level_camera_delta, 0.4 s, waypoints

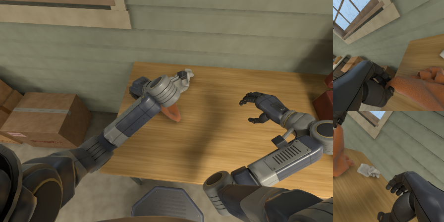R 311 502 320, -17 91 38, -38 -42 82, 54, tips 15 12 124, 21 82 126, 4 81 125, -13 82 121, -28 84 110. L -85 506 398, -9 98 16, 63 18 -76, 0, tips 18 -45 121, 22 -61 125, 4 -58 124, -12 -55 122, -27 -57 109. Base. Head 6 57. Camera 1503, 0 84 54, 100 0 0

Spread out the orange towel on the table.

R500500500500500500499t500500500i500499500m500500500r500499500l500499500 L506440503509519506500t501482491i499516495m500506497r500499500l500501500 B500500500
